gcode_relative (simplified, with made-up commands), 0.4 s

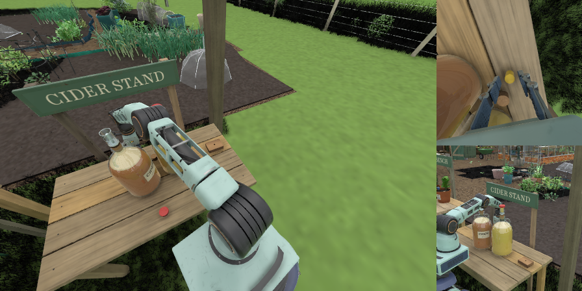R 697 148 51, 0 4 -100, 99 -17 0, 47. Base. Camera -17 90 783, 52 -37 -77, -58 -81 0

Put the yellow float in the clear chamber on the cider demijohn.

G91 G1 X1.1 Y0.1 Z0.4 A0.0 B0.0 C0.0 S22.5
